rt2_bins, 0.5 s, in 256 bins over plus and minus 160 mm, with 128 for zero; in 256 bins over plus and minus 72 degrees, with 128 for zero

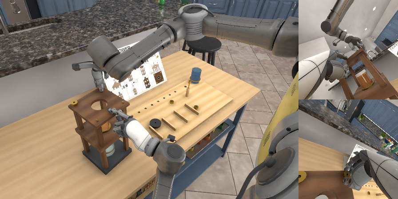R 716 9 321, 0 2 -100, 79 -62 -1, 16, tips 16 35 133, 27 68 135, 7 66 134, -11 46 61. L 569 90 250, 87 6 -49, -49 -4 -87, 0, tips 27 -85 102, 31 -119 131, 5 -44 70, -11 -40 63. Base. Camera 186 463 836, 42 -64 -65, -83 -56 2

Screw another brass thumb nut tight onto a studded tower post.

0 128 128 128 128 128 170 194 127 120 129 128 134 128 128 134 128 128 128 129 128 128 128 128 128 128 255 128 128 128 128 129 128 128 128 128 128 128 128 128 128 128
